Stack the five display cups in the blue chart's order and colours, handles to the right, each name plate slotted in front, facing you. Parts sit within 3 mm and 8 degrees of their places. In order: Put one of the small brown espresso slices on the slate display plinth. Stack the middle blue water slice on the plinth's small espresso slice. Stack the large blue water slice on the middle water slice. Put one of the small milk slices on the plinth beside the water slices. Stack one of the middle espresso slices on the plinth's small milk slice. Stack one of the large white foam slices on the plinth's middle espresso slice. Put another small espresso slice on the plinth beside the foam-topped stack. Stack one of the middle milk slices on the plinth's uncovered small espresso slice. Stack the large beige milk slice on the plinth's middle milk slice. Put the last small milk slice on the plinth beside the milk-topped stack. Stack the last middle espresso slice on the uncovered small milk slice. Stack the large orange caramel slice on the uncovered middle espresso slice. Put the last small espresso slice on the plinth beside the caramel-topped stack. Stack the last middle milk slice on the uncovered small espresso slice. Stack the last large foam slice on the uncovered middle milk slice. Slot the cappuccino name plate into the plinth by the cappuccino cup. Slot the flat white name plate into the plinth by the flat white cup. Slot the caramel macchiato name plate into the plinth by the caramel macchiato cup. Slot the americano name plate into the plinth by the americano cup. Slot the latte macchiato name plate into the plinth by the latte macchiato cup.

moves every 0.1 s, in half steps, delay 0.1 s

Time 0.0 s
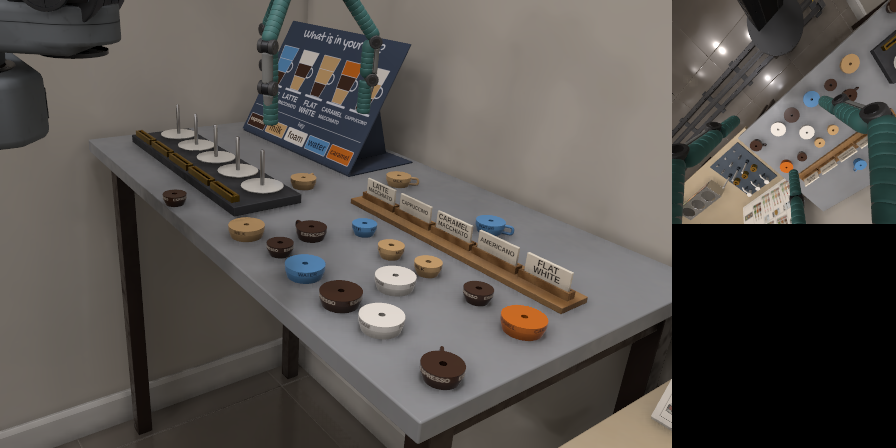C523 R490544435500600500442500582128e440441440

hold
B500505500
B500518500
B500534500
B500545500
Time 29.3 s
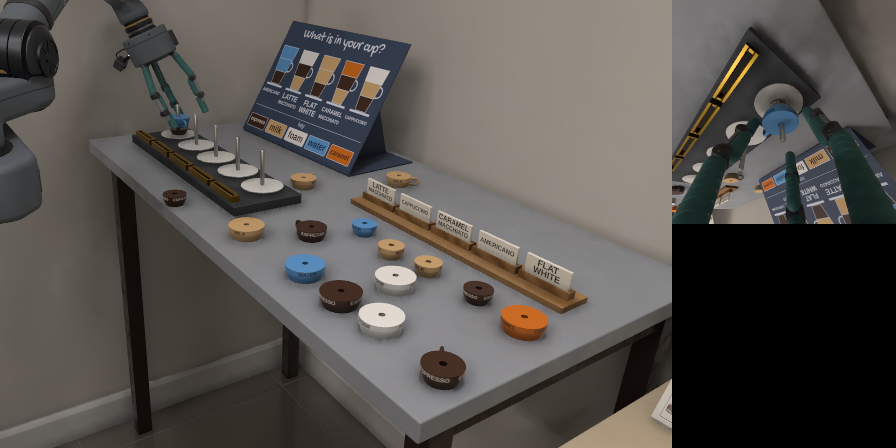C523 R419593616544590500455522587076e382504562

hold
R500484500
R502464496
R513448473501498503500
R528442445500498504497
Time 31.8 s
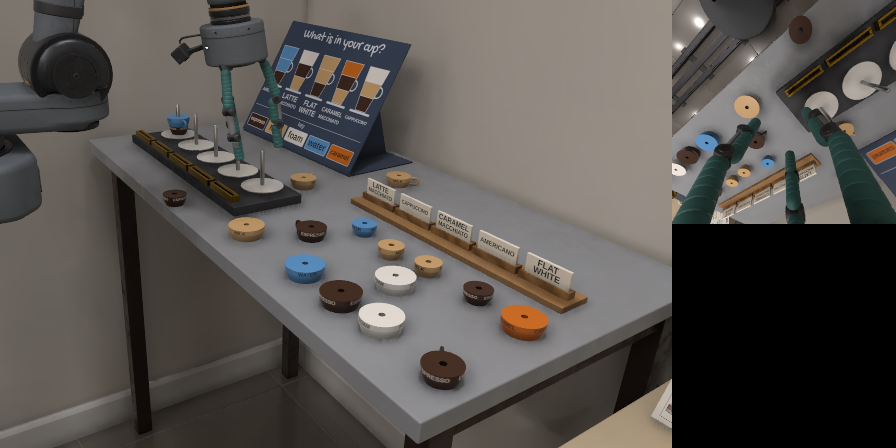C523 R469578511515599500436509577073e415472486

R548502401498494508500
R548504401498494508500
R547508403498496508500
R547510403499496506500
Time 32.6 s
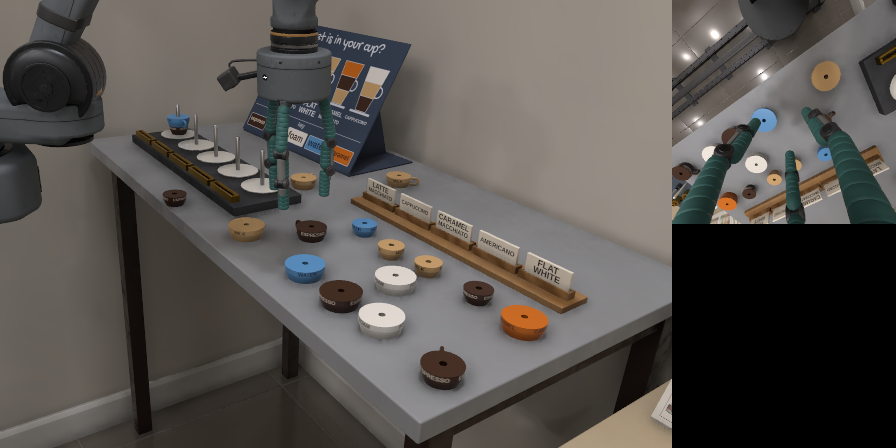C523 R489583468501600501430500572073e436476466

R524544452
R511538479
R502530496498500499500
R500520500
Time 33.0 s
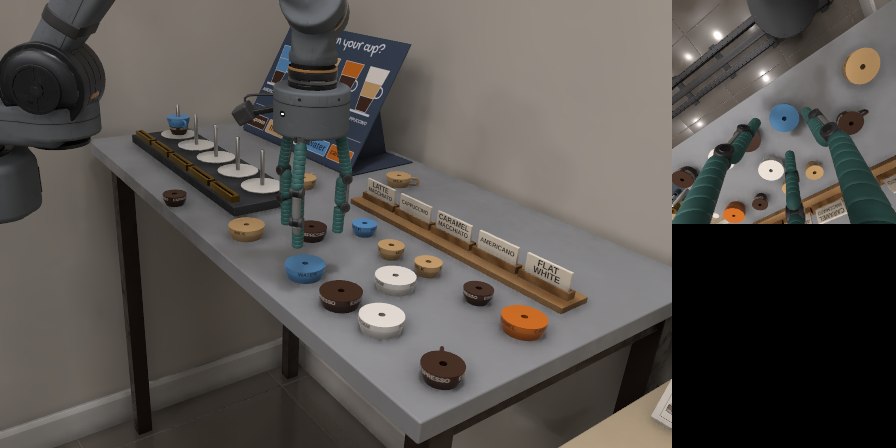C523 R493592459500600500429500571073e446481460

R499512502
hold
hold
hold
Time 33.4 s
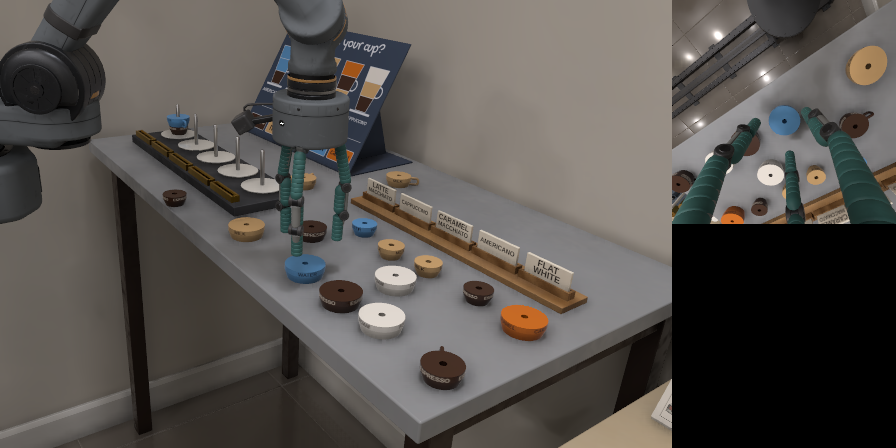C523 R493594459500600500429500571073e448482460

hold
R500514500
R500530500
R502548501
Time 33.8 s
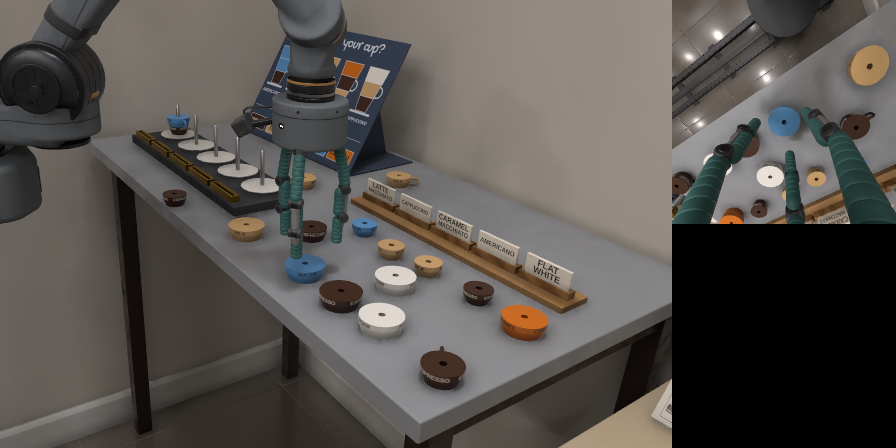C523 R493596459500600500429500571073e448482460

R500556500500498500460
R500544500500500500460
R500524500501500498460
R500510500501500498460
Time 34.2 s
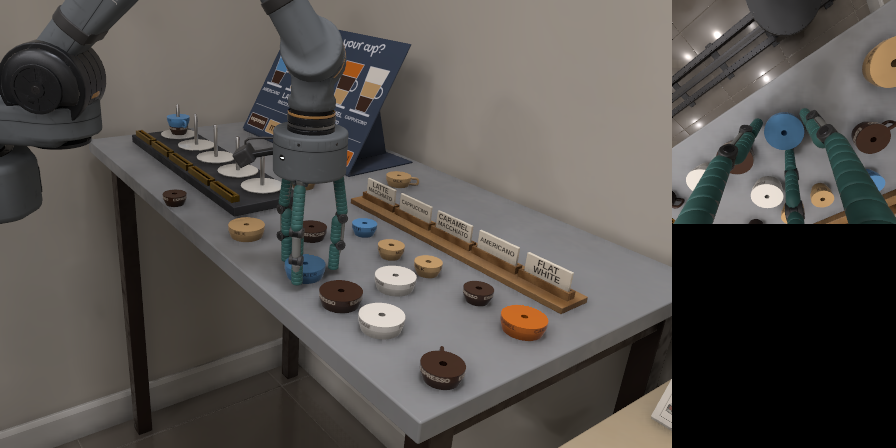C523 R493606460500600500429500571063e455487460

R498502499500500500460
R500500500500500500490
R500500500500500500490
R500500500500500500490
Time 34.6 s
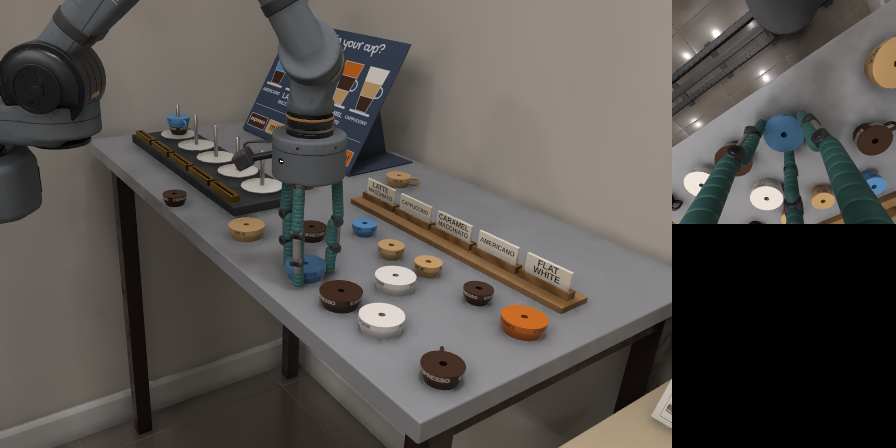C523 R493606460500600500429500571056e455487460

hold
hold
R500484500
R499464502
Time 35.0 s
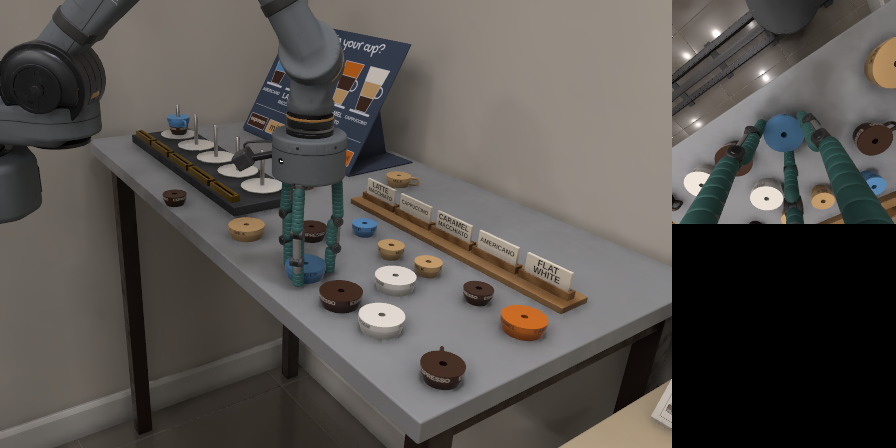C523 R493606460500600500429500571056e455487460

R496436507
R491414518
R480410539
R470420559
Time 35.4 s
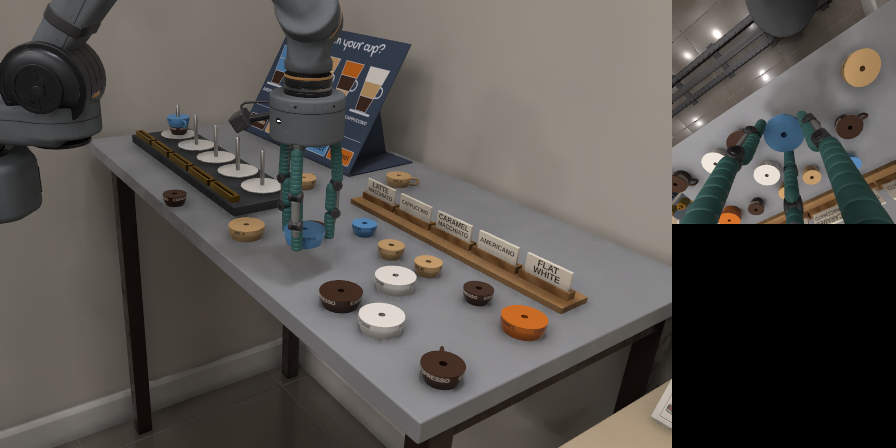C523 R491591462501600500429500571056e447481461

R461438577
R457454586
R454468591
R452476595
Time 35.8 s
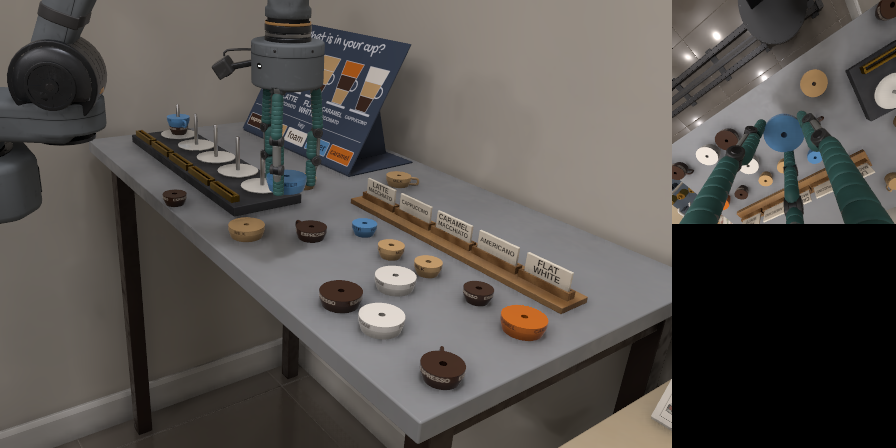C523 R483578479501600500429501571056e434475469

R452484597
R452490597
R452496597
R452498597
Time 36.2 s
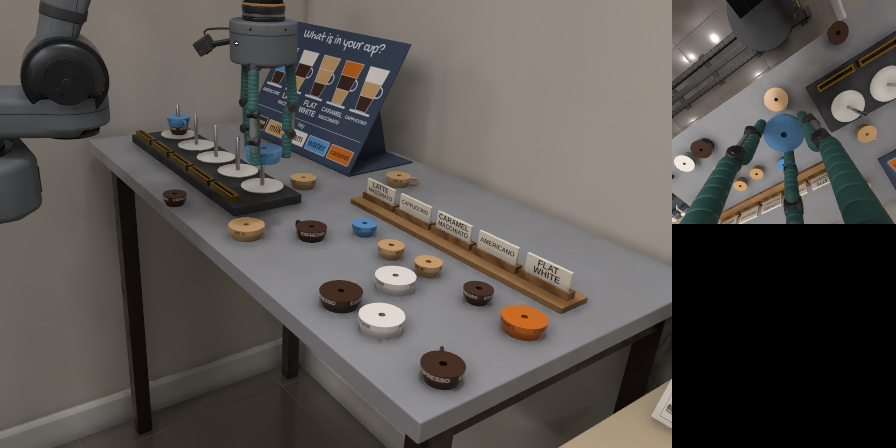C523 R473575500501600500429501571056e425474478

R452500597
R452500595
R452500595
R452500597
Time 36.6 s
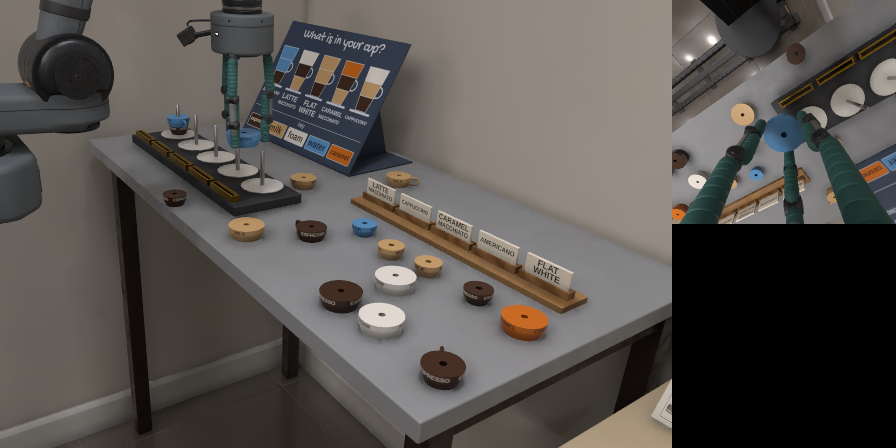C523 R462575521501600499429501571056e421473489

R452500597
R452498597502500501500
R452498597
R452500597
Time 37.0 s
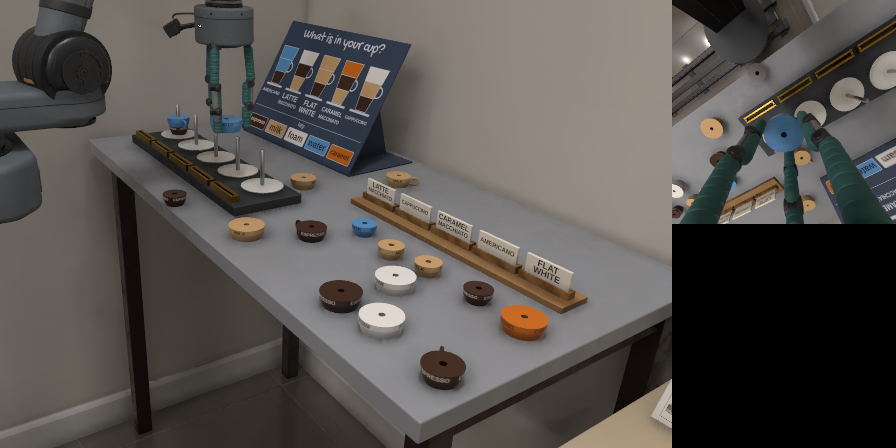C523 R452575542500600499429501571056e418475501

R452500595
R452500595
R452500597
R452500597
